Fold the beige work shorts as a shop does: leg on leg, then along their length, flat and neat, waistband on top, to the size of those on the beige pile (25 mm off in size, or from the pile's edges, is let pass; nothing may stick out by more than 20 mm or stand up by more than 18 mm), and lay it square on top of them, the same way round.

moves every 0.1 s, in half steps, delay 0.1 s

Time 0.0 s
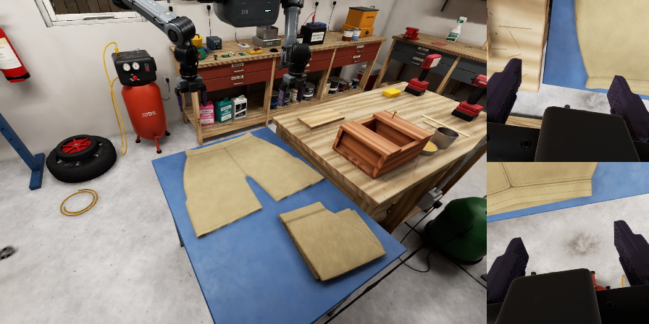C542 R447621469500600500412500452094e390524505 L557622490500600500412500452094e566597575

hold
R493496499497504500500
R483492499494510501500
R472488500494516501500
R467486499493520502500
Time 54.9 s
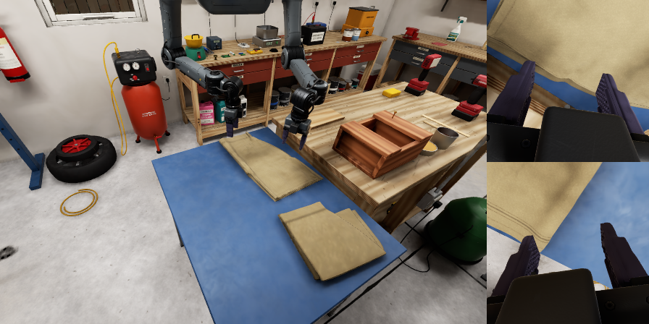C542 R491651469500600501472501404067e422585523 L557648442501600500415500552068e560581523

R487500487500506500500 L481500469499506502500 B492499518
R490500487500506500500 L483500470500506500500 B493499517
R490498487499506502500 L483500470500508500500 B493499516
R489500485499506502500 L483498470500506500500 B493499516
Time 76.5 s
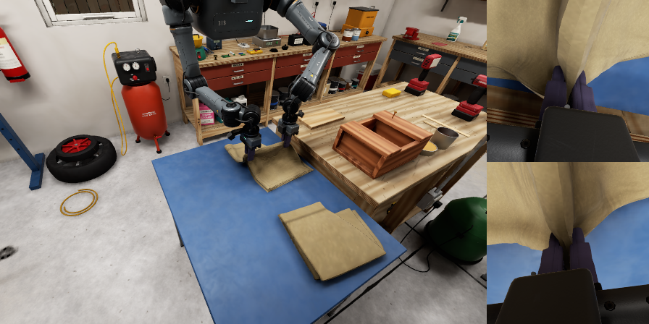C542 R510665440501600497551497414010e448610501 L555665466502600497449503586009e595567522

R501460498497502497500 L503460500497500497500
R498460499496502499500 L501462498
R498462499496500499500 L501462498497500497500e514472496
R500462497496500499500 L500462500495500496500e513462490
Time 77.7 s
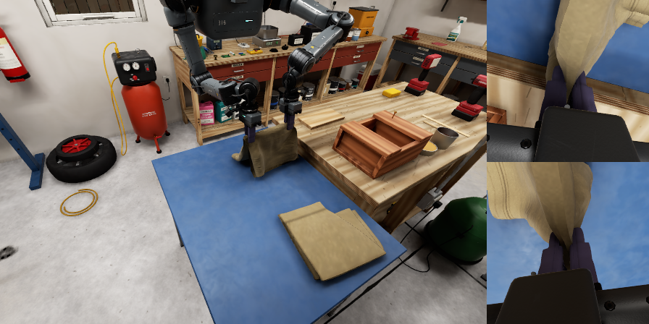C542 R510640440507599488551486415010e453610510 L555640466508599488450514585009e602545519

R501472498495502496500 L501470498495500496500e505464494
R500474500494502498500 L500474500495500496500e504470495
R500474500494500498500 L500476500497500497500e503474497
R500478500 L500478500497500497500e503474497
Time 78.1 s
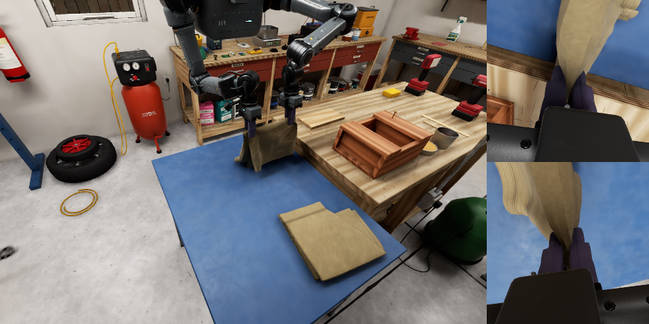C542 R510634440509598484550482415010e453610511 L555634466510598484450518585009e603538517

R500482500497500497500e497500500 L500480500497500497500e501476498
R500488500e493502499 Le501484498
L500496500
hold
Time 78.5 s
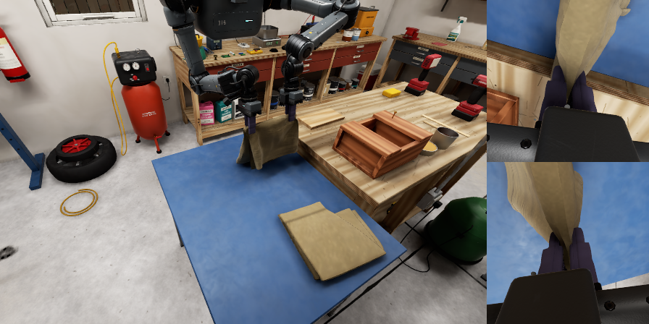C542 R510631440510598483549480415010e452610511 L555631466510598483450520585009e603535517

hold
hold
hold
hold
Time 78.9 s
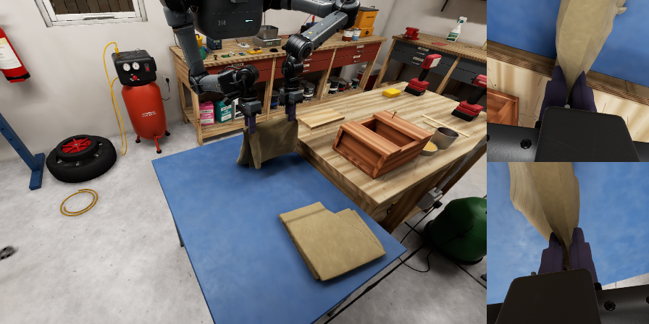C542 R510631440510598483549480415010e452610511 L555631466511598483450520585009e603535517

hold
hold
hold
hold
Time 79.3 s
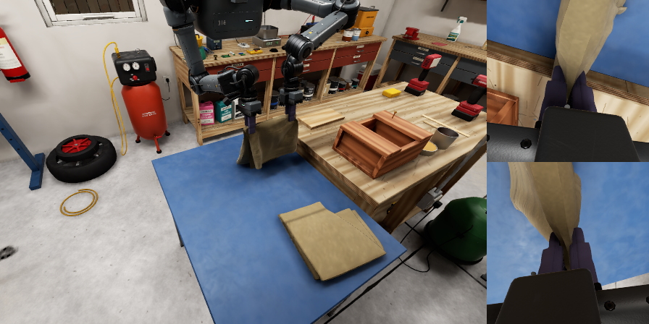C542 R510631440510598483549480415010e452610511 L555631466511598483450520585009e603535517

hold
hold
hold
hold
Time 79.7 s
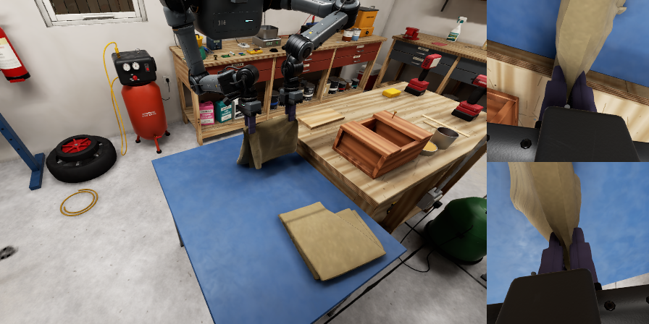C542 R510631440510598483549480415010e452610511 L555631466511598483450520585009e603535517

hold
hold
hold
hold
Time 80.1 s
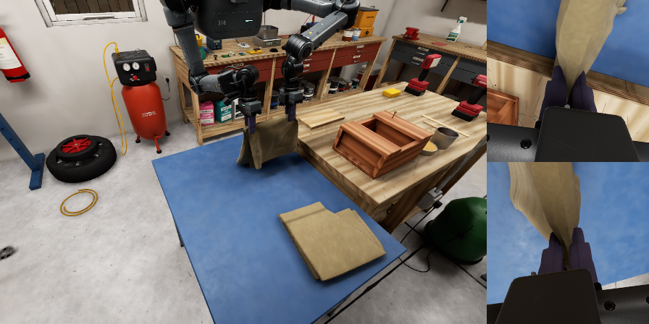C542 R510631440510598483549480415010e452610511 L555631466511598483450520585009e603535517

hold
hold
hold
hold
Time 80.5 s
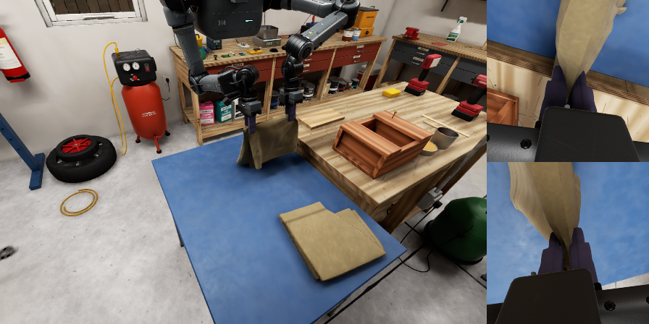C542 R510631440510598483549480415010e452610511 L555631466511598483450520585009e603535517

hold
Re491502495
Re482504490
Re479504488
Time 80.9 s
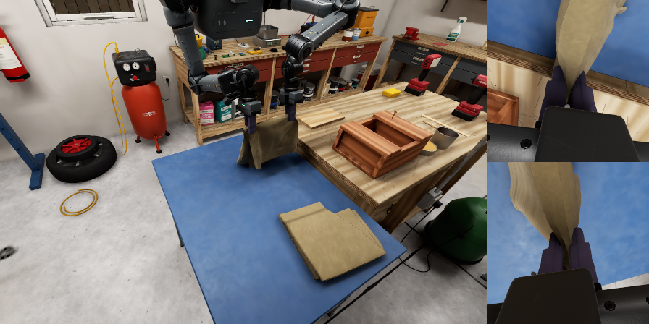C542 R510631440510598483549480415010e450610510 L555631466511598483450520585009e603535517

hold
hold
hold
B503501499
B511502496
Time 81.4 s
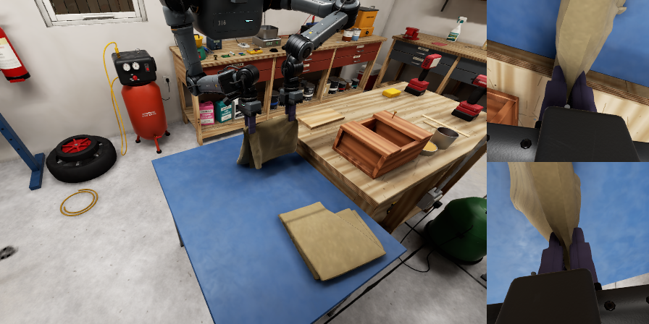C542 R510631440510598483549480415010e449611509 L555631466511598483450520585009e603535517

B522504493
B534506489
B545507485
B553508483
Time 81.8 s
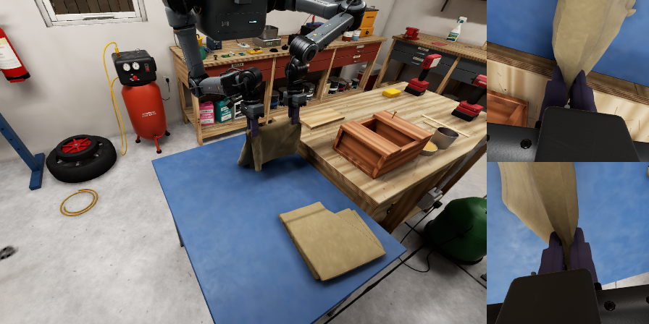C542 R514631431510598482547480414010e457611500 L560631456510598483453520586009e611535502

B559510481
B562510480
R501500498 B563510479
B562510479
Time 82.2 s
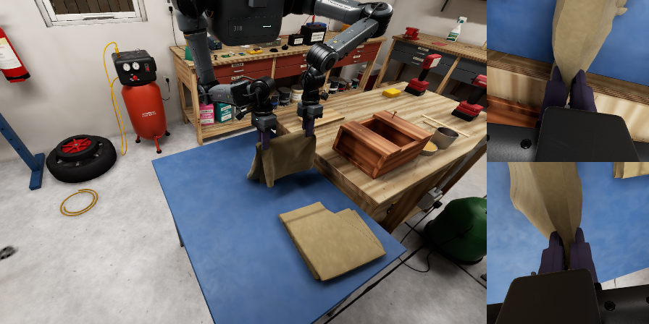C542 R524631408509598482542480412010e470611480 L571631430509598482458520588009e624535473

B559510481
B554509483
B545507485
B535506488
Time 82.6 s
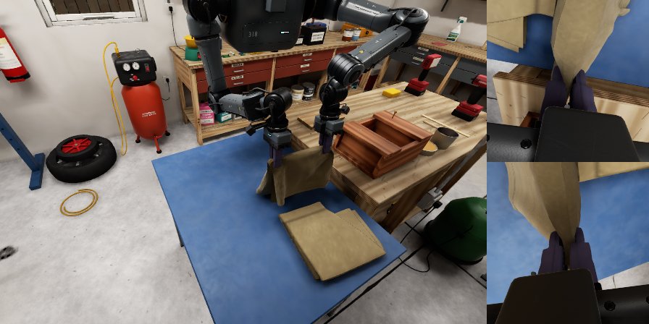C542 R532631385508598481537480409010e482611462 L580631405508598482463520591009e635535447

B525504492
B513502496
hold
hold
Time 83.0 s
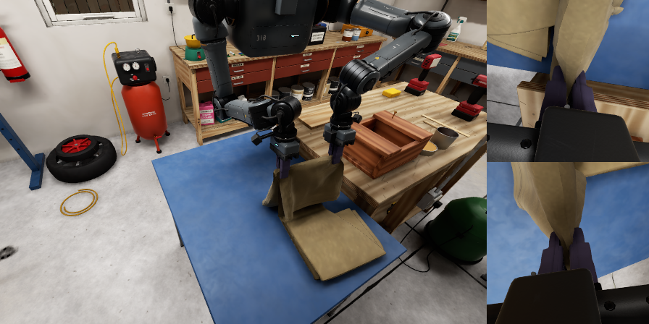C542 R534631377507598481535480409010e485611456 L583631396508598482465520591009e638535439

hold
hold
hold
hold
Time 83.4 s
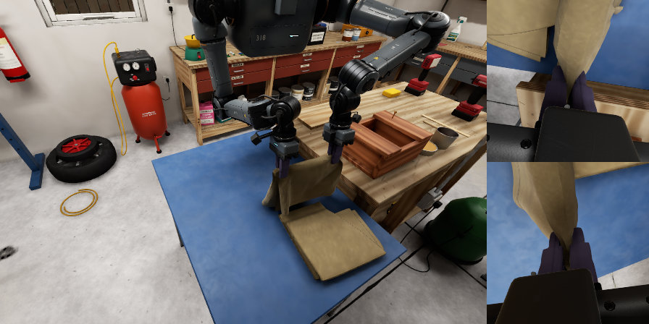C542 R534631378507598481535480409010e484611457 L582631397508598482465520591009e638535439

hold
hold
hold
hold
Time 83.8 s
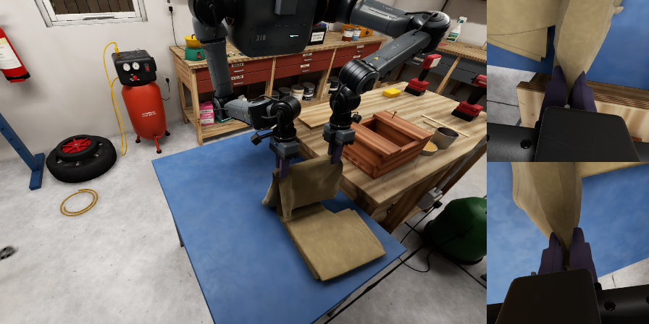C542 R534631378507598481535480409010e485611457 L582631397508598482465520591009e638535439

hold
hold
hold
hold
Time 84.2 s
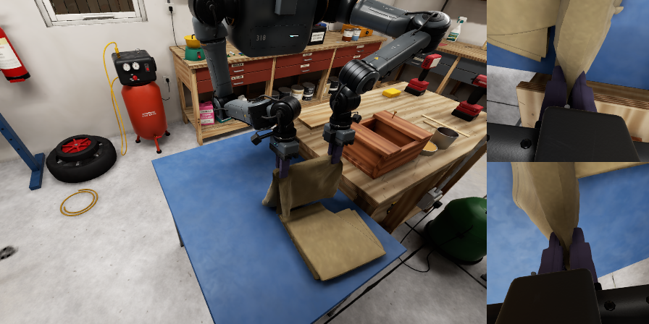C542 R534631378507598481535480409010e485611457 L582631396508598482465520591009e638535439

hold
hold
hold
hold
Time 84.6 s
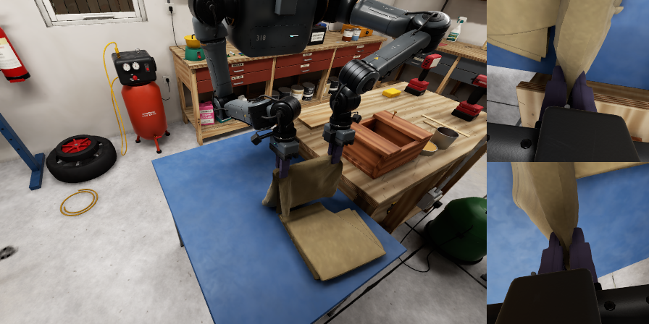C542 R534631378507598481535480409010e485611457 L582631397508598482465520591009e638535439

hold
hold
hold
hold
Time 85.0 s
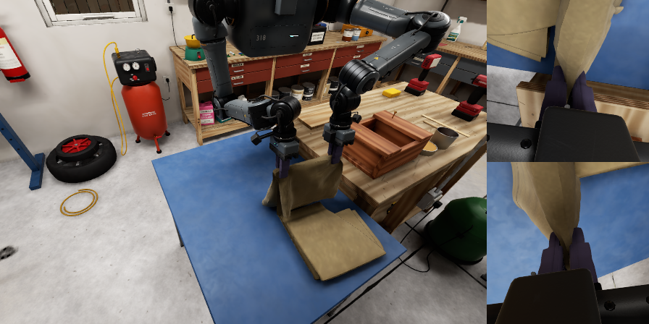C542 R534631378507598481535480409010e485611457 L582631397508598482465520591009e638535439

hold
hold
hold
hold
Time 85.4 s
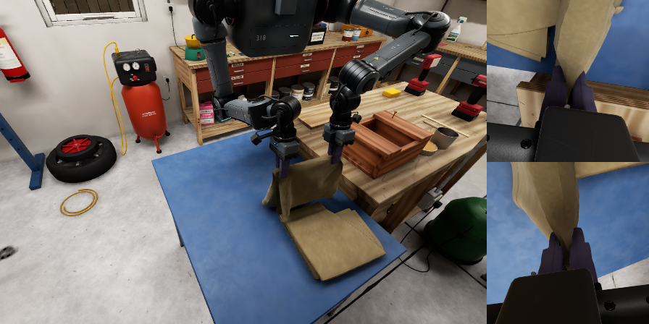C542 R534631378507598481535480409010e485611457 L582631397508598482465520591009e638535439

hold
hold
hold
hold
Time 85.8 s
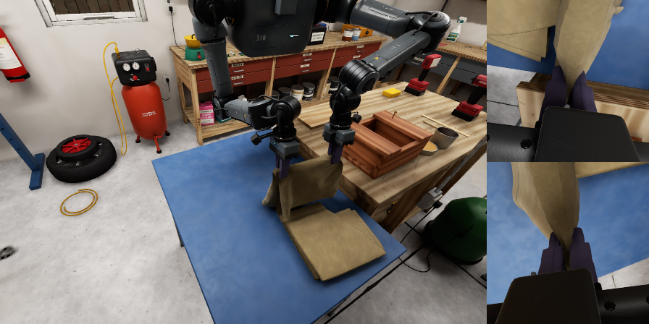C542 R534631378507598481535480409010e485611457 L582631397508598482465520591009e638535439

hold
hold
hold
hold
R507500501 L506500502
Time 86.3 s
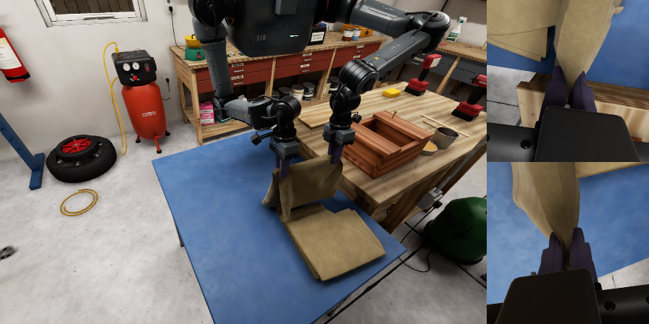C542 R534631378507598481535480409010e485611457 L582631397508598482465520591009e638535439

R514500501500498500500 L513500503500498500500
R519498502 L519500505
R520498504 L520498504
R520500501500498500500 L519498502
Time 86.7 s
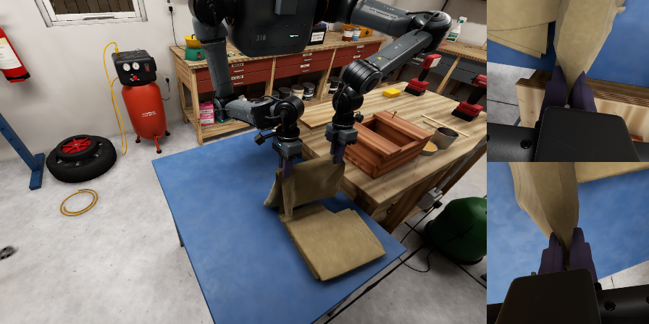C542 R537631378507598481536480409010e485610455 L586631397508598482464520591009e640535441

R520500498 L520500501498498499500
R523500498 L520500498
R520500498 L520500498
R517500496498498499500 L517498496
